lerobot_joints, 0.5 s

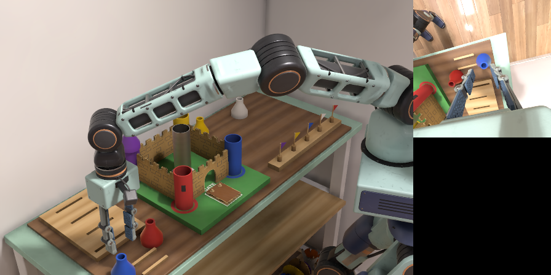R joints -45 62 -25 56 23 66 46, 580 360 125, 0 -1 -100, 40 92 -1, 44. Torso joints 359. Base. Camera 96 1203 986, 26 -80 -54, -95 -30 -2
{"j1.pos": -44.8, "j2.pos": 61.8, "j3.pos": -25.0, "j4.pos": 56.3, "j5.pos": 23.5, "j6.pos": 66.3, "j7.pos": 46.0, "grip.pos": 32, "t1.pos": 359.4, "forward.pos": 0.0, "left.pos": 0.0, "turn_left.pos": 0.0}

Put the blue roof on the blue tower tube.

{"j1.pos": -45.6, "j2.pos": 63.1, "j3.pos": -26.1, "j4.pos": 57.3, "j5.pos": 25.8, "j6.pos": 64.3, "j7.pos": 45.0, "grip.pos": 32, "t1.pos": 358.2, "forward.pos": 0.0, "left.pos": 0.0, "turn_left.pos": 0.0}
